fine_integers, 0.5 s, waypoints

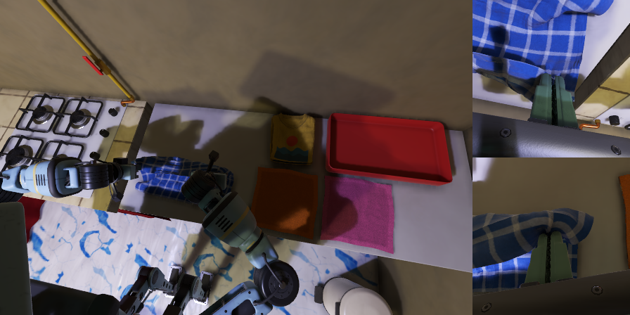R 564 -270 143, 41 1 -91, 3 -100 0, 2. L 554 49 143, 42 2 -91, -4 100 1, 3. Base. Camera 370 -456 898, 33 15 -93, 16 -98 -11
56371,-26956,14320,-30624,-482,-6657,215,55397,4917,14288,-490,27101,183,254,0,0,0

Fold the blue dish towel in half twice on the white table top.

55475,-26968,17561,-30554,-311,-7117,301,54972,4975,17491,-291,26947,120,341,9,-10,0
